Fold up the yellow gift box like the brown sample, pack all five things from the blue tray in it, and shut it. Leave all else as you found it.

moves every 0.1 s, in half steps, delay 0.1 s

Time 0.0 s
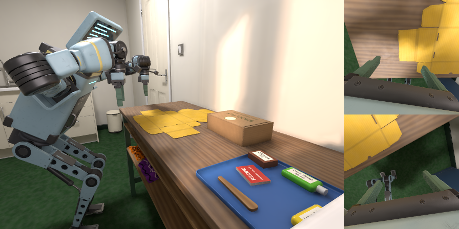C515 R442536438501600500520500402110e403502375 L451545549499600500521500402110e411500614

hold
B500499500
B501496501
B502493503
B503489505
B504485506
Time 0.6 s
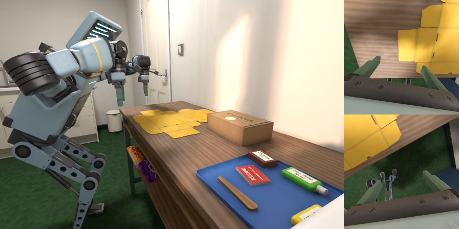C515 R443536437501600500521500402110e406502373 L452545548499600500522500402110e412500612

B504482507
B505479508
B506476510
B507473511
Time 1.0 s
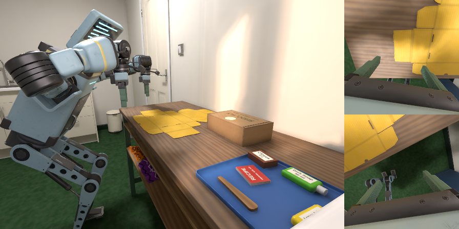C515 R449536432501600500523500403110e413502367 L454545543499600500524500403110e413500606

B507470512
B508468513
B509466514
B509465514
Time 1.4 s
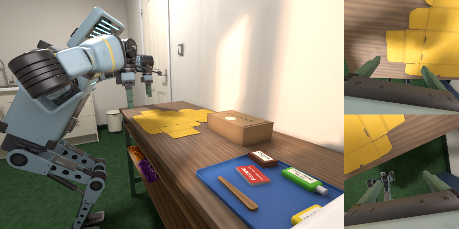C515 R457536424501600500527500404110e424502357 L459545535499600500527500404110e415500596

B509463514
B509462515
B510462516
B510462516
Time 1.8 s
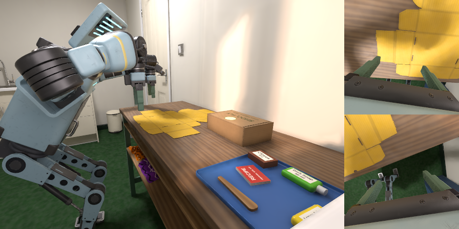C515 R468536414501600500531500405110e439502347 L465545526499600500532500405110e419500585

B510461515
B510461515
B509462515
B509464515
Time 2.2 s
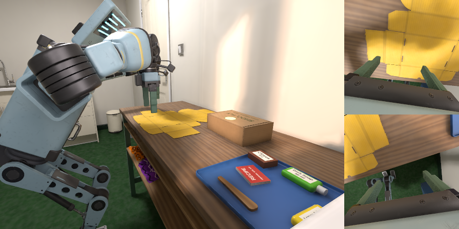C515 R481536405501600500535500406110e454502336 L472545517499600500536500407110e423500573

B509465514
B509467514
B508469513
B507471512
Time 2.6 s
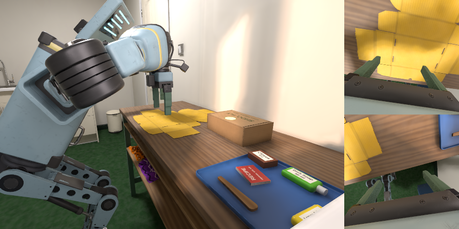C515 R492536398501600501539500408110e468502328 L478545509499600500540500408110e427500563

B506474510
B506476509
B505479508
B504483507
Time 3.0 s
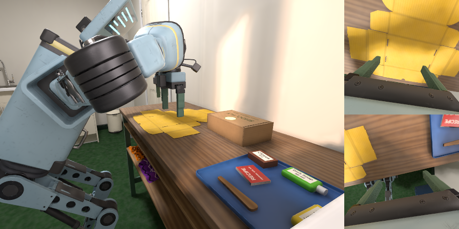C515 R500536393501600501542500409110e477502322 L483545503499600500543500410110e430500556

B503487506
B503490504
B502493503
hold
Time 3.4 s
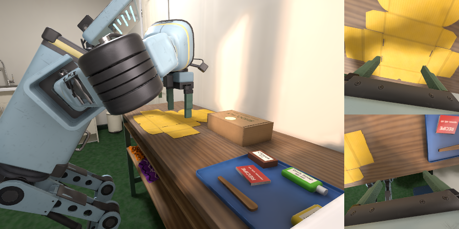C515 R504536390501600501544500410110e482502320 L486545500499600500544500410110e431500553

hold
hold
hold
hold
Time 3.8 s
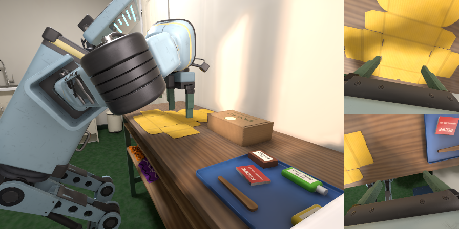C515 R504536390501600501544500410110e482502320 L486545500499600500544500410110e431500553

R517506549503500497470e532488533 L516506526502500496460
R531512601505500493500e564474572 L532514554502500490460
R538516624506500492500 L540518568501500489460
R538514622506500492500 L539518566502500490461
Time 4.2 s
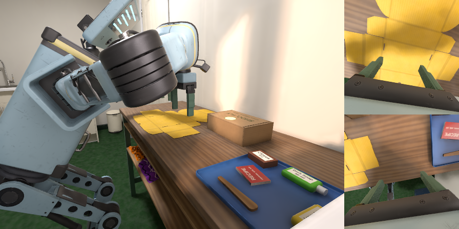C515 R509537404504600503544501410083e493498332 L490547507503600501544499410082e429502556

R537514617506500492500 L537516560504500489500
R538514619508500491500 L537516560503500487500
R539514620508500491500e540482599 L539516564503500487500
R539514620508500491500e534484604 L538516565504500489500
